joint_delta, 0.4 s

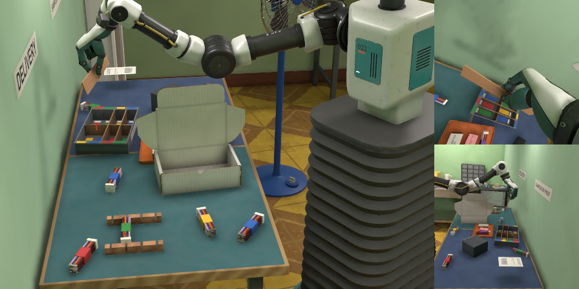R joints 71 32 58 1 -99 18, 577 -559 263, -12 6 -99, 71 -69 -12, 0, tips 16 42 124, 25 53 125, 9 54 124, -9 41 58, -21 38 54. Torso joints 299. Base. Camera 1311 976 881, -54 -71 -46, -80 61 -1

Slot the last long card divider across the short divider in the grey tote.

R306613580652667522500t504533481i496486494m496488493r500500500l500500500 B500500500
